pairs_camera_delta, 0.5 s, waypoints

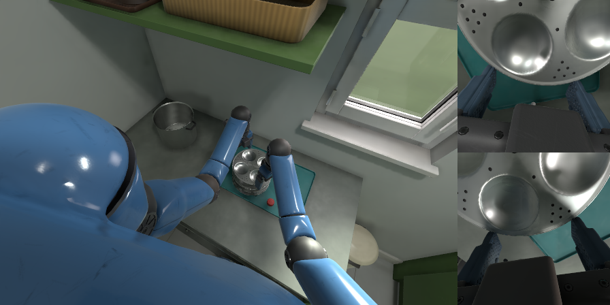R 166 118 829, -1 58 82, 82 -46 34, 94. L 56 -6 920, 4 62 79, -81 48 -34, 94. Base. Camera 901, 0 -59 -81

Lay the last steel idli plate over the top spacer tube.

R: position x=-1 y=+10 z=+16 rotation rx=+1.1 ry=-0.4 rz=-0.1 | L: position x=+0 y=+12 z=+17 rotation rx=-0.8 ry=+0.2 rz=-0.1 grip=-1 | base forward=+0 left=+0 turn_left=+0.0
